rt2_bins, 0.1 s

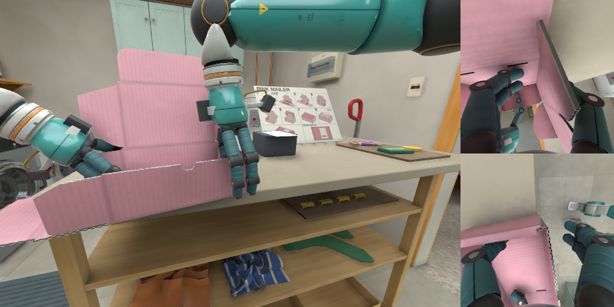R 469 -89 40, 2 -12 -99, -100 -7 -2, 85, tips 0 -51 146, 12 51 147, -12 51 147. L 553 101 31, 32 -70 -63, 95 21 25, 46, tips 0 33 145, 12 -29 144, -12 -31 147. Base. Head -13 15. Camera 192 -21 152, 95 -21 -25, -22 -98 0

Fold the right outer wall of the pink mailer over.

0 132 127 130 129 119 137 92 128 128 128 128 128 128 128 128 128 128 128 129 131 121 132 116 128 128 128 128 128 128 128 128 128 128 128 128 128 128
